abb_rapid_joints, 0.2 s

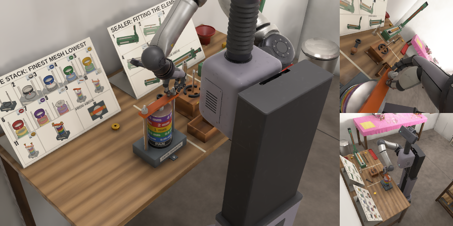R joints 124 2 65 122 115 91 4, 301 7 220, 0 0 -100, 16 -99 0, 28, tips 12 19 105, 20 59 105, 5 60 105, -8 34 55. Torso joints 818. Base. Camera -546 670 1054, 60 -46 -65, -61 -80 1
MoveAbsJ [124.5,1.8,64.5,121.7,115.1,90.9,4.4], vmax, fine, tool0;
g_MoveTo 28.0;
Set_thumb [12.4,18.8,104.5];
Set_index [20.4,59.2,105.1];
Set_middle [5.0,59.6,105.4];
Set_ring [-8.2,33.7,55.2];
Set_torso [818.1];
Set_base [0.0,0.0,0.0];

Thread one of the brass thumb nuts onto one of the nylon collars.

MoveAbsJ [127.2,3.9,67.4,121.9,117.4,93.6,1.8], vmax, fine, tool0;
g_MoveTo 33.4;
Set_thumb [12.4,14.8,104.5];
Set_index [20.4,63.2,105.1];
Set_middle [5.0,63.6,105.4];
Set_ring [-8.3,33.8,54.7];
